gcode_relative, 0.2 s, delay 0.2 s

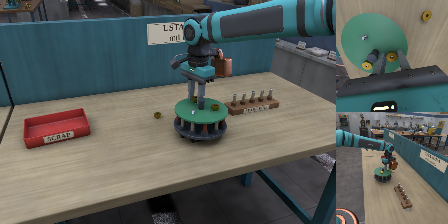R 635 -143 912, 0 1 -100, 97 -25 0, 33. Base. Camera 225 545 1294, 53 -70 -48, -79 -61 0

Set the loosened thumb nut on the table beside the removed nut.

G91 G1 X-0.2 Y0.8 Z0.0 A-0.2 B0.4 C-23.0 S33.0
